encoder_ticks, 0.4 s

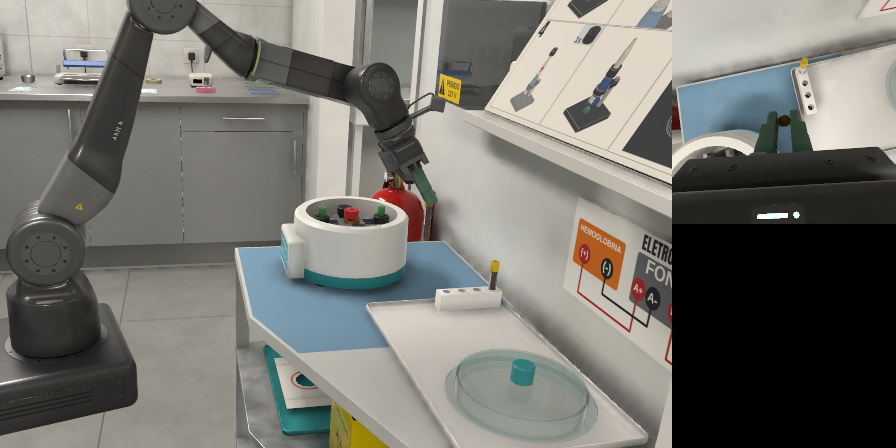R joints 8 33 71 -10 46 -161, 687 -186 198, 48 -20 -86, -38 -93 0, 14. Torso joints 407. Base. Camera -16 -1128 532, 45 83 -32, 88 -46 5
2143,2426,2853,1931,2573,216,14,407,0,0,2048

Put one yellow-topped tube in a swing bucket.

2075,2312,2943,1926,2604,230,9,407,0,0,2048
